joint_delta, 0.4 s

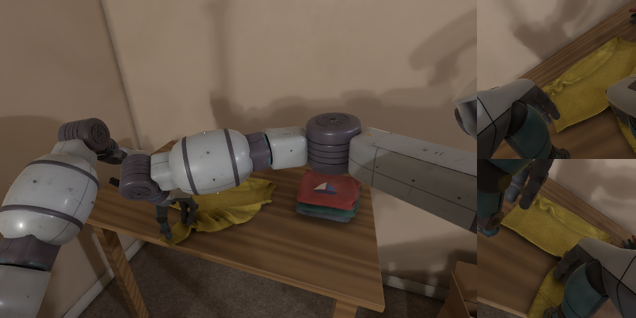R joints 125 -10 -96 73 66 -103 126, 739 283 26, -8 7 -99, 70 -71 -11, 55, tips 21 21 153, 30 98 155, 6 95 155. L joints 90 48 -30 87 72 -82 -16, 856 363 111, -1 1 -100, -80 60 1, 56, tips 22 -20 153, 30 -96 154, 6 -97 154. Torso joints 261. Base. Camera 139 238 551, 85 -23 -48, -29 -96 -5

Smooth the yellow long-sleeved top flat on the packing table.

R499499501499501501500498t500501500i500497500m499500501 L500500500500500500500499t500500500i500500500m500501500 B500500500
